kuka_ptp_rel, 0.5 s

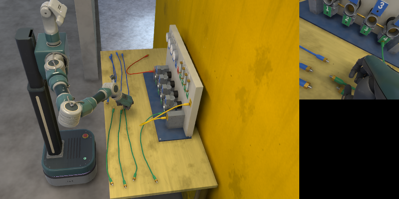R joints 91 78 -108 132 -123 52 -110, 423 -189 47, -14 24 -96, 99 1 -14, 7, tips 17 31 106, 18 64 108, 7 43 74, -10 40 66, -22 39 59. Torso joints 624. Base. Camera 335 -1467 1295, 14 72 -68, 99 -15 5

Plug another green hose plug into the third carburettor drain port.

PTP_REL {A1 1.33, A2 -8.02, A3 -6.03, A4 -6.10, A5 5.46, A6 -0.80, A7 1.13}
